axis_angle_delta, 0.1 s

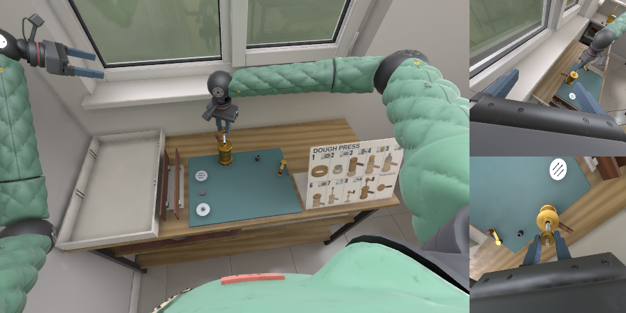R 734 -129 226, 0 -1 -100, 59 80 -1, 26. L 867 254 483, 28 -81 -51, -95 -31 -2, 110. Camera 139 -18 850, 58 -15 -80, -25 -97 0

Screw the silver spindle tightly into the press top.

right position: -0.1 0.0 -0.4; rotation: 0.93 -0.25 0.28 0.1; gripper: 0.0
left position: 0.0 0.0 0.0; rotation: 0.06 1.00 -0.05 0.1
